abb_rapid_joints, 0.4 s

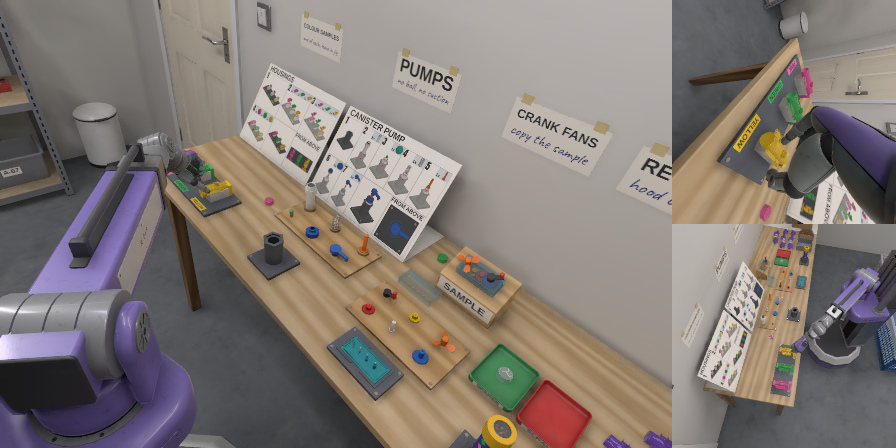R joints -40 87 50 -21 -47 -28, 596 362 80, 48 -39 -78, 48 87 -14, 22, tips 15 19 122, 16 76 123, 6 36 86, -8 32 79, -18 32 70. Torso joints 589. Base. Camera -45 -410 745, 69 35 -63, 52 -85 10
MoveAbsJ [-39.7,87.3,49.9,-21.4,-46.9,-27.9], vmax, fine, tool0;
g_MoveTo 21.9;
Set_thumb [15.3,19.3,122.0];
Set_index [15.5,75.9,123.1];
Set_middle [6.1,36.4,86.5];
Set_ring [-8.4,31.5,78.7];
Set_little [-18.0,32.4,70.3];
Set_torso [588.6];
Set_base [0.0,0.0,0.0];

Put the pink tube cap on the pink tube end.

MoveAbsJ [-33.9,88.3,48.5,-12.4,-45.7,-20.7], vmax, fine, tool0;
g_MoveTo 22.0;
Set_thumb [15.4,19.0,122.0];
Set_index [15.4,76.0,123.1];
Set_middle [5.9,36.1,86.3];
Set_ring [-8.4,31.4,78.3];
Set_little [-17.7,32.9,71.0];
Set_base [0.0,-0.1,0.0];
